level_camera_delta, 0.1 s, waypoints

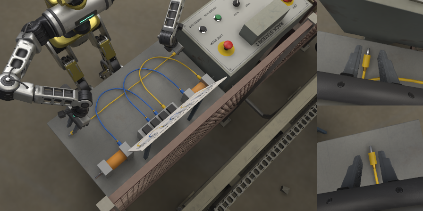R -281 1379 400, -36 86 -35, -68 1 73, 30. L 214 1380 853, 38 87 33, 66 0 -75, 30. Base. Camera 1442, 8 93 35, 100 -8 0

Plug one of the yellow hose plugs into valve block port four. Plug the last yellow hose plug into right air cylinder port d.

R500516500500498500500 L500519500 B500500500
